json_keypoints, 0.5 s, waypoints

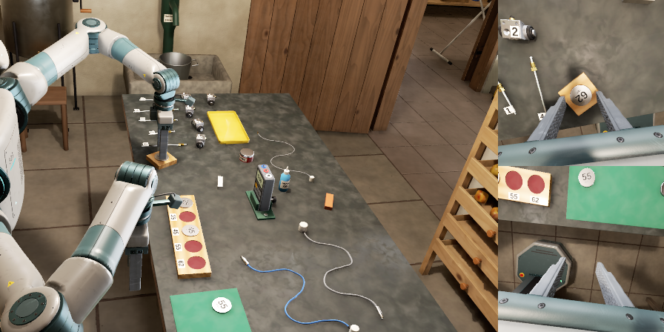R 416 -321 160, 0 0 -100, 3 -100 0, 64. L 528 361 51, 0 0 -100, 3 -100 0, 64. Camera 382 -1207 1072, 24 80 -56, 97 -19 13
{"right": {"points": [416.1, -321.1, 280.5, 414.3, -279.3, 160.4, 417.0, -363.2, 160.5]}, "left": {"points": [527.5, 361.3, 170.8, 528.7, 319.1, 50.8, 526.4, 403.3, 50.8]}}

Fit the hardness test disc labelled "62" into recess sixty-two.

{"right": {"points": [415.9, -320.9, 280.6, 414.2, -279.1, 160.6, 416.9, -363.0, 160.6]}, "left": {"points": [526.9, 362.2, 152.0, 528.1, 319.9, 32.1, 525.8, 404.1, 31.9]}}
